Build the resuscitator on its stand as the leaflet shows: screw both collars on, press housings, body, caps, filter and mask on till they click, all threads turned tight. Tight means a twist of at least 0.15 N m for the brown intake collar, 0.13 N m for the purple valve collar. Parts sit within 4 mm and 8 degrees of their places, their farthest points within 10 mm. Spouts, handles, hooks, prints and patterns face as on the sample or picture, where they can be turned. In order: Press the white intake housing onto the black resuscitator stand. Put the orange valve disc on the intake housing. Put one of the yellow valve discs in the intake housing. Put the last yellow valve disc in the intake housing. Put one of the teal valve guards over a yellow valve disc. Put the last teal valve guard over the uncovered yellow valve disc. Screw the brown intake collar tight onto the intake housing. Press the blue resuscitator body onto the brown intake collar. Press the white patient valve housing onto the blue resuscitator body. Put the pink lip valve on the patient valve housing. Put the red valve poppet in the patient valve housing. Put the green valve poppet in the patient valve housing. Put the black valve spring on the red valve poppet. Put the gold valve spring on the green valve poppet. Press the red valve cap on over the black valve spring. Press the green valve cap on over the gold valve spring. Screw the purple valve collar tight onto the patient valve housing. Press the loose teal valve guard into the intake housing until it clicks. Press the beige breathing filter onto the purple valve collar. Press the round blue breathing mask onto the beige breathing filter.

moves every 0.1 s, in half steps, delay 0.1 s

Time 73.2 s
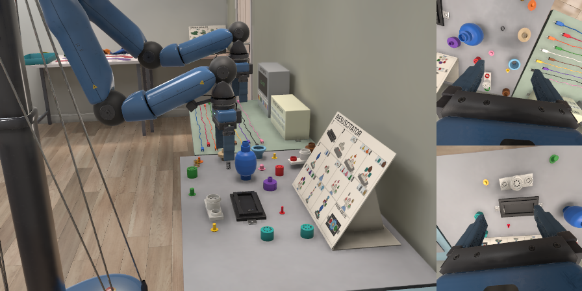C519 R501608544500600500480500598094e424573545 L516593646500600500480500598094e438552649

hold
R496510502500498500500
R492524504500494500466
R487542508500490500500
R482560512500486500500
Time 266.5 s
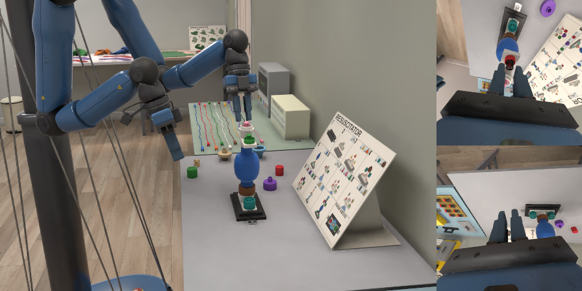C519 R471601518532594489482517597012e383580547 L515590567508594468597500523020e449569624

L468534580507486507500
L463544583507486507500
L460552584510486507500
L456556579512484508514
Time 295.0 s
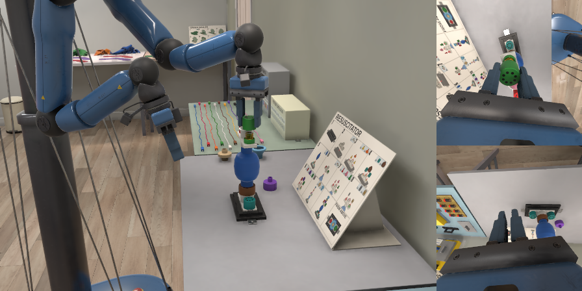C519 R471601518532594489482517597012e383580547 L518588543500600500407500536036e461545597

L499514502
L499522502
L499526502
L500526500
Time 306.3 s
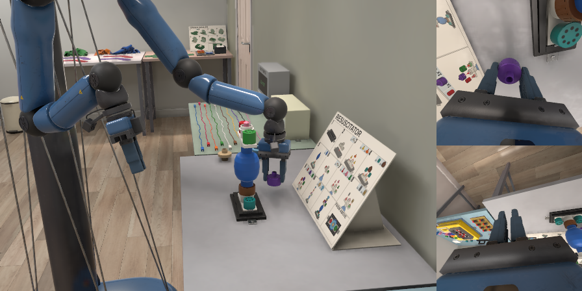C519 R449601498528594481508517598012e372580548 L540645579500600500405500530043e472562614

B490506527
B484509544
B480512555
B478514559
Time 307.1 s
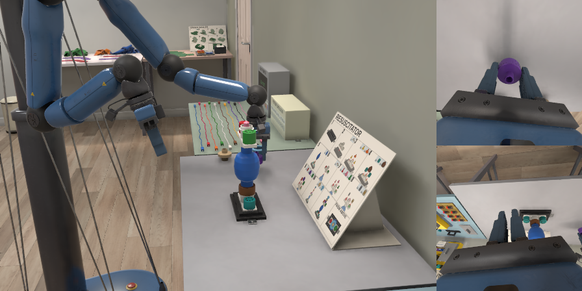C519 R459600528532594488483518597012e373580557 L528644628500600499400500506043e454563645

hold
hold
hold
hold
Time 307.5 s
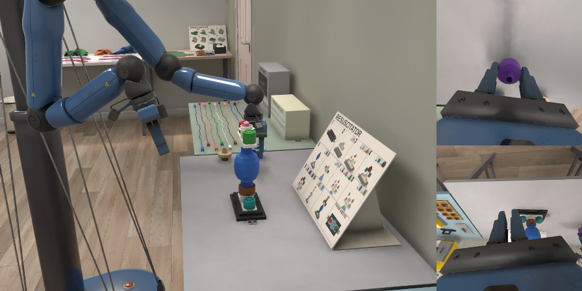C519 R461601529532594490481517597012e373580558 L527645630500600500400500504043e453562647

hold
hold
hold
hold
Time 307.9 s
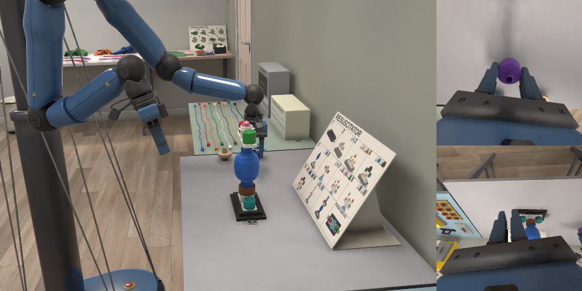C519 R461601530532594489481517597012e373580558 L527645631500600500400500504043e453562647

L501500498
L501498498
L498488489500498500500
L497474476500494500500
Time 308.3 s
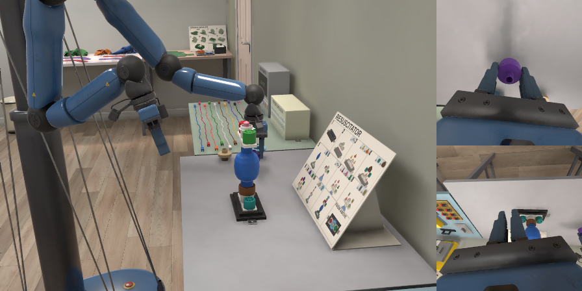C519 R461601529532594490481517597012e373580558 L528645631500600500400500504043e453562647

L495460461500492500500
L495448446500490500500
L496438435500486500500
L498430428500484500500
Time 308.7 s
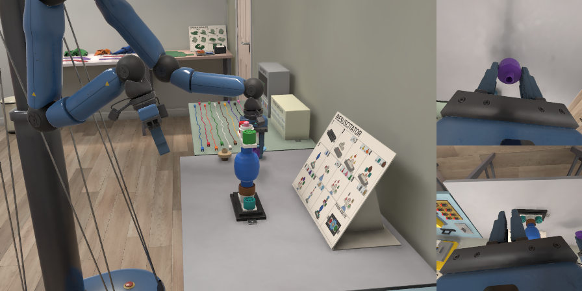C519 R461601530532594490481517597012e373580558 L527636623500600500400500498043e451563644

L499426427500484500500
L498426428500486500500
L499424430500486500500
L499424430500484500500
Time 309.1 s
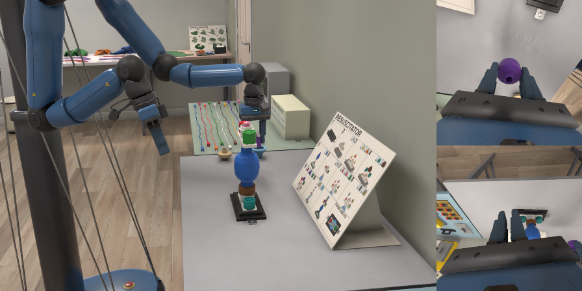C519 R461601530532594490481517597012e373580558 L526620607501600500401501486043e452560637

L501424428498484499500
L501426428498486499500
L501426431500486500500
L499428430500486500500
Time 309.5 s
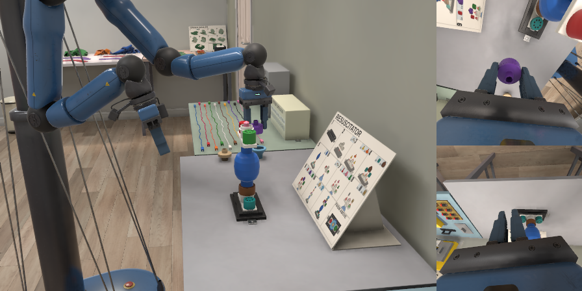C519 R461601530532594490481517597012e373580558 L526603590502600500403502475043e455554628

L496430425500484500500
L491434421500484500500
L480444419500486500500
L470458417499488502500
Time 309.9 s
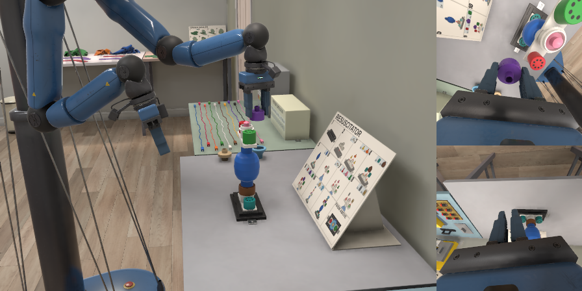C519 R461601530532594490481517597012e373580558 L525588574502600501407502463043e459543617

L465476423499488502500
L466492436499490502500
L476510460
L490520483497498501500
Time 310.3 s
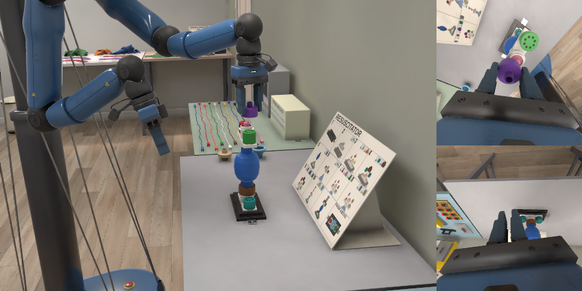C519 R461601530532594490481517597012e373580558 L518582557500600501411501455043e458535608

L497516498
L499506502
hold
hold
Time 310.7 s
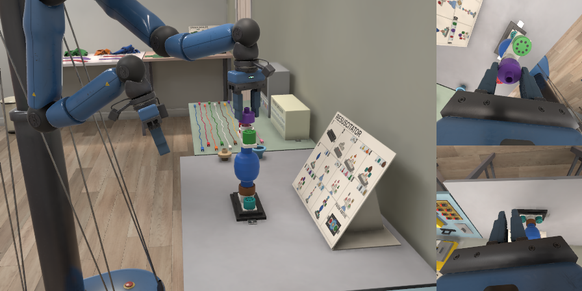C519 R461601530532594490481517597012e373580558 L517585555500600500411500454043e457536607

hold
hold
L499498502502500501500
L499498502502498501500
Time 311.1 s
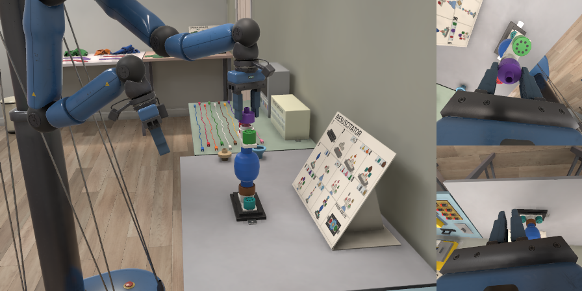C519 R461601530532594490481517597012e373580558 L517585555500600500411500454043e457536607

L499500502500482500500
L499500502500468500500
L499502502500476500500
L498504499
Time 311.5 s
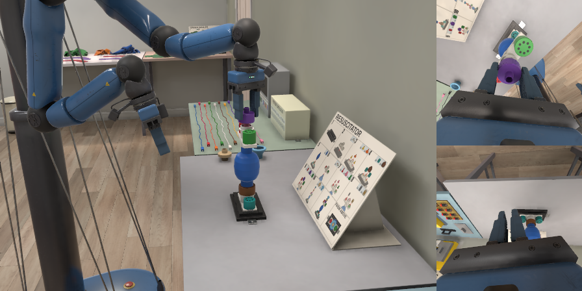C519 R461601530532594490481517597012e373580558 L517585555500600500418500443043e457536607

L498510499
L500512500
L499512502
L500510500500508500500
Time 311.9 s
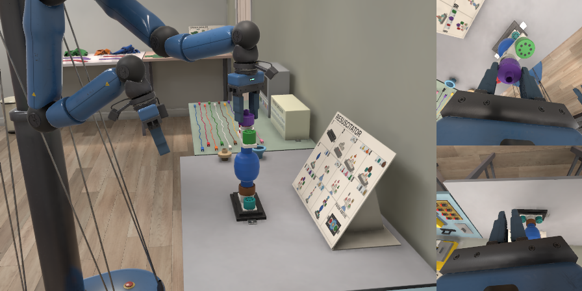C519 R461601530532594490481517597012e373580558 L516587555500600500420500440043e457536607

L500506500500546500500
L500502500500586500500
L500500500500604500500
L500498500500608500500
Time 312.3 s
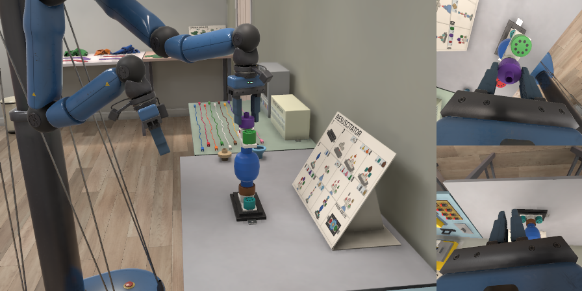C519 R461601530532594490481517597012e373580558 L517589555500600500404500471043e457536607

L500498500500608500500
L498498499500608500500
L498498499500608500500
L500498500500608500500
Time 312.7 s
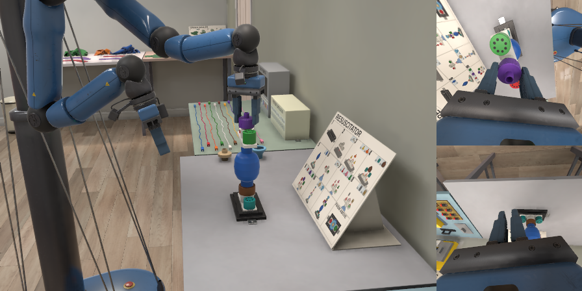C519 R461601530532594490481517597012e373580558 L517589555500600500414500551043e457536607

L500498500500608500500
L500498500500608500500
L500498500500608500500
L500498500500608500500
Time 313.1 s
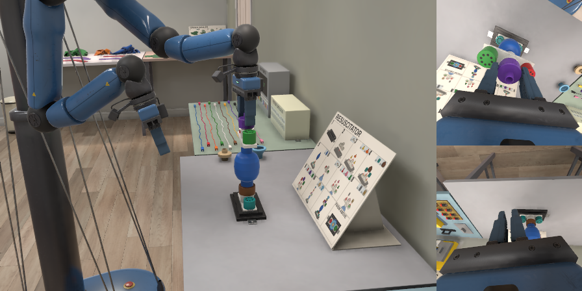C519 R461601530532594490481517597012e373580558 L517589555500600500480500598043e457536607

L500498500500608500500
L499498502498608499500
L499498502498608499500
L498498499500608500500
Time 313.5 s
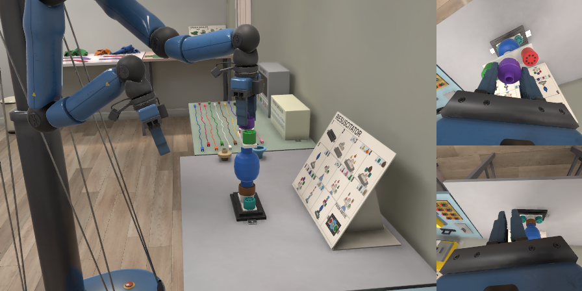C519 R461601530532594490481517597012e373580558 L517589555500600500559500581043e456537608

L498498499500608500500
L500498500500608500500
L500498500500608500500
L500498500498608499500
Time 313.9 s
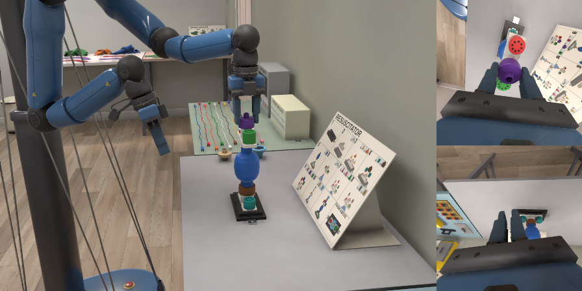C519 R461601530532594490481517597012e373580558 L517589555500600500599500511043e457537607

L500498500498608499500
L500498500500608500500
L500498500500608500500
L500498500500608500500
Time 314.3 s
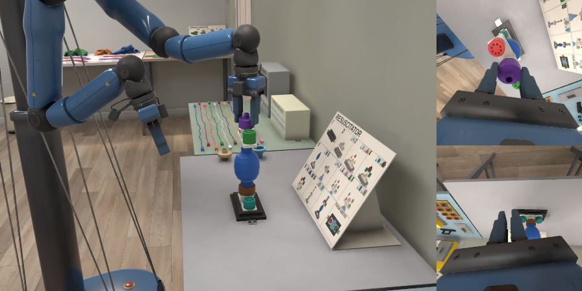C519 R461601530532594490481517597012e373580558 L517589555499600500575500434043e457536607

L500498500500608500500
L500498500500608500500
L500498500500608500500
L500498500500602500500
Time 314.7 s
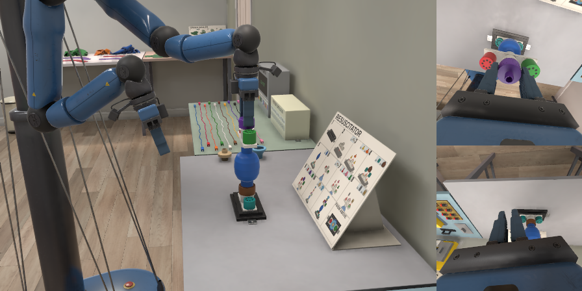C519 R461601530532594490481517597012e373580558 L517589555499600500502501400043e457536607

L500498500500564500500
hold
hold
hold
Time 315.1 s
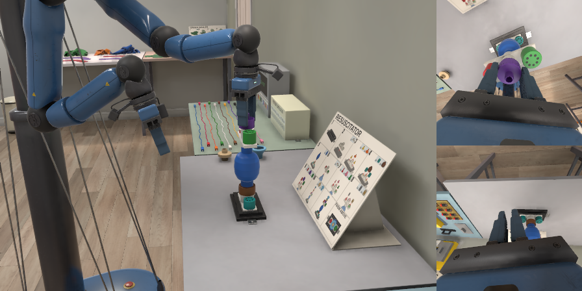C519 R461601530532594490481517597012e373580558 L517589555500600501455500411043e457536607

L500498500500500500513
hold
hold
hold
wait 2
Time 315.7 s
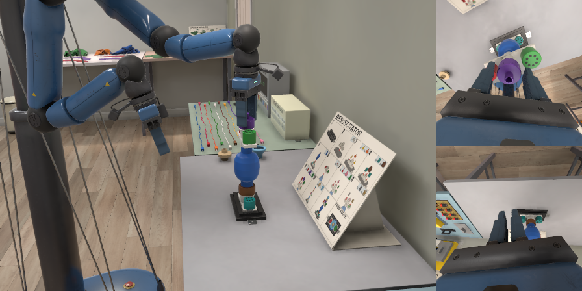C519 R461601530532594490481517597012e373580558 L517589555500600501455500411056e457536607

L497500501500476500500
L497500501500432500500
L499500502500402500500
L500500500500392500500
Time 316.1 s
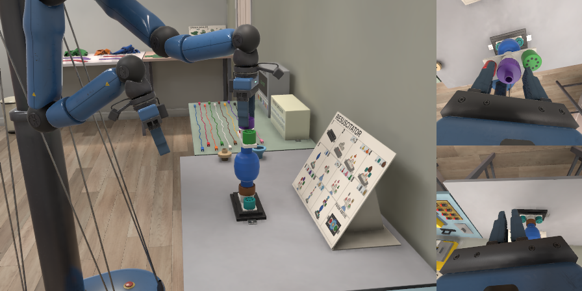C519 R461601530532594490481517597012e373580558 L517589555500600500478500403056e457536607

L500500500500392500500
L500500500500392500500
L500500500500392500500
L500500500500392500500
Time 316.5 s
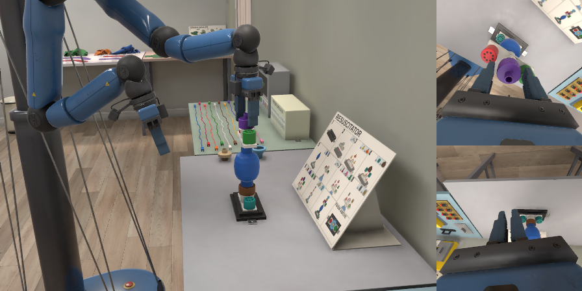C519 R461601530532594490481517597012e373580558 L517589555499600500557500418056e457536607

L499500502500392500500
L499500502500392500500
L500498500500392500500
L498498499500392500500
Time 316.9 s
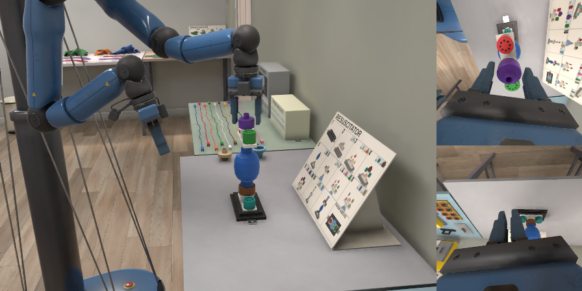C519 R461601530532594490481517597012e373580558 L517589555500600500599500486056e457537608

L498500499500392500500
L500500500500392500500
L500500500500392500500
L500500500500392500500
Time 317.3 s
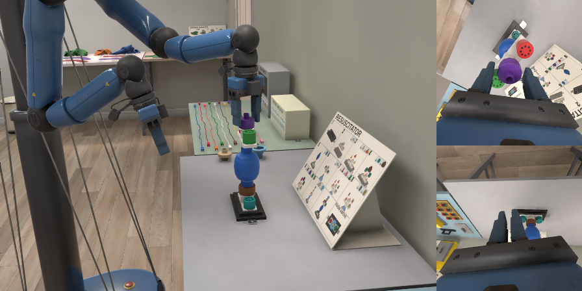C519 R461601530532594490481517597012e373580558 L517589555500600500577500564056e456537608

L500500500500392500500
L500498500500392500500
L499498502500392500500
L499500502500392500500
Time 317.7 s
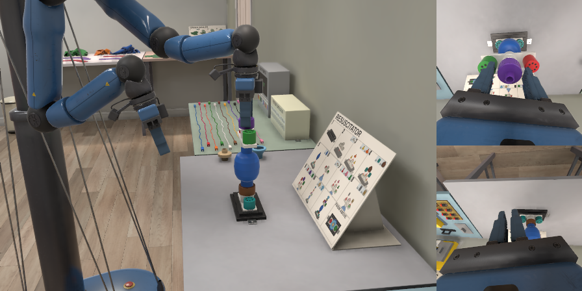C519 R461601530532594490481517597012e373580558 L517589555500600500504500600056e456536607

L500500500500392500500
L500498500500392500500
L500498500500392500500
L500500500500392500500
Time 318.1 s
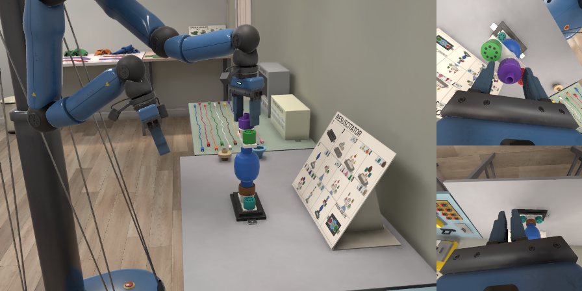C519 R461601530532594490481517597012e373580558 L517589555500600501429500571056e457536607

L500500500500392500500
L500498500500390500500
L500498500500392500500
L499500502501392498500
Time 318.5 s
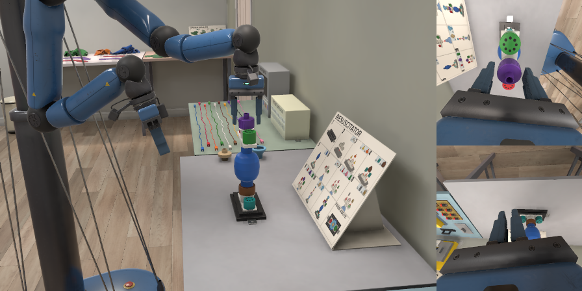C519 R461601530532594490481517597012e373580558 L517589555499600501400499494056e457536607

L499500502501418498500
L500500500500462500500
hold
L500498500
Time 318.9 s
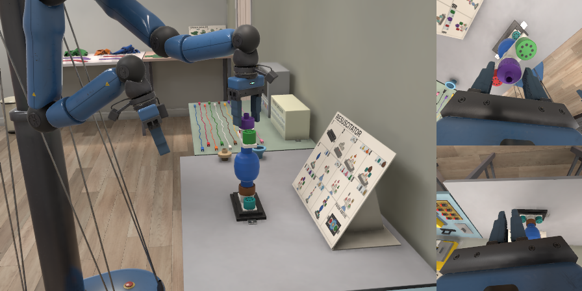C519 R461601530532594490481517597012e373580558 L517589555500600501420500440056e457536607

L498498499498500499460
L498500499500500500460
L499500502500500500460
hold
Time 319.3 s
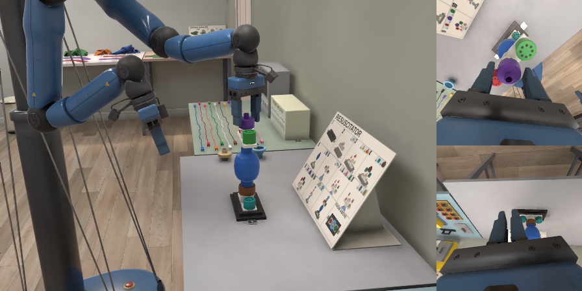C519 R461601530532594490481517597012e373580558 L516589555500600501420500440056e457536607

L500500500
L500500500500500500460
L500500500500500500490
L500500500500500500490
L500500500500526500490
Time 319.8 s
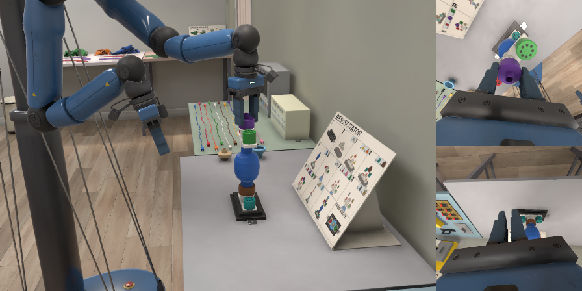C519 R461601530532594490481517597012e373580558 L517589555500600500420500440043e457536607

L500500500500570500500
L500502500500598500500
L500502500500606500500
L500502500500608500500
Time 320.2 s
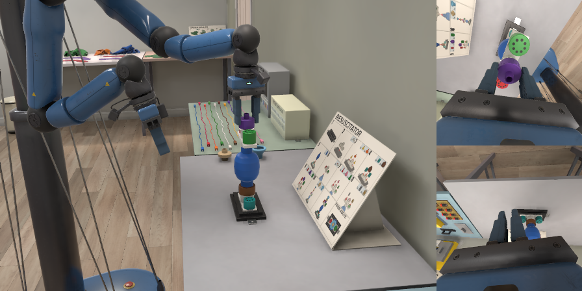C519 R461601530532594490481517597012e373580558 L517589555500600500402500481043e457536607

L500502500500608500500
L500502500500608500500
L500502500500608500500
L500502500500608500500
